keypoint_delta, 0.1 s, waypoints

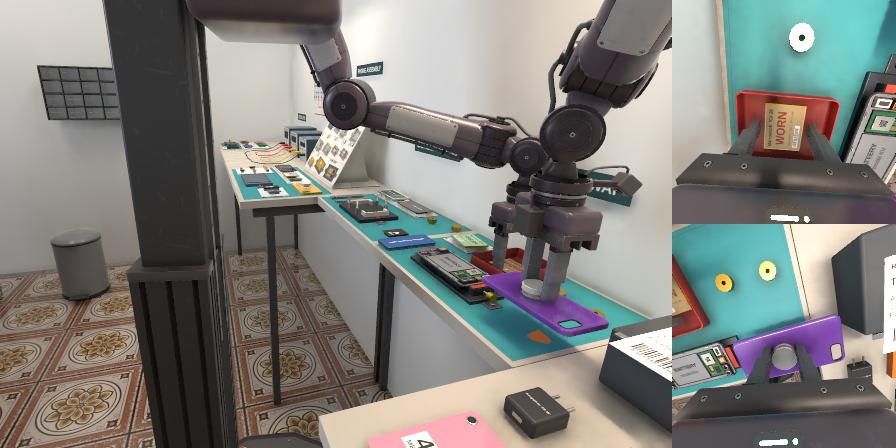R 289 246 486, 0 100 0, 12 0 -99, 34. L 352 302 691, 0 100 0, -94 0 -34, 66. Base. Camera 321, 1 31 95, 100 -2 0

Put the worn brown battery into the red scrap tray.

R500500501501499487498500512 L499480504501501499501500499 B500500500
